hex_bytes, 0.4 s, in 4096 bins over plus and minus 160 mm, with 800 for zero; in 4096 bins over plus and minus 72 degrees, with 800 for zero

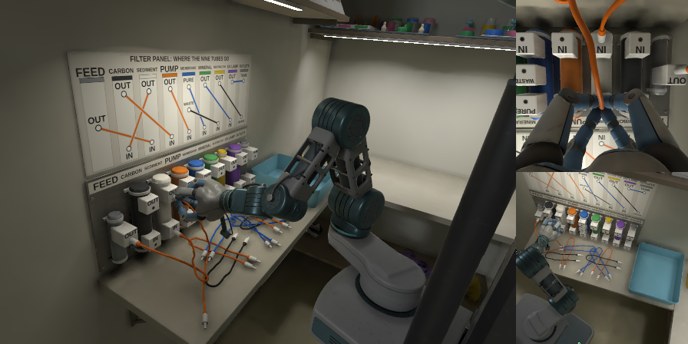R -181 425 749, -83 29 48, -53 -68 -51, 5, tips 0 -16 154, 15 0 155, 0 8 151, -10 0 153. Base. Camera 1472, 3 40 92, 100 -8 0

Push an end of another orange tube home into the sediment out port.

8127F87C1800800800BC580072485194980087780092686B6D7800866800800800
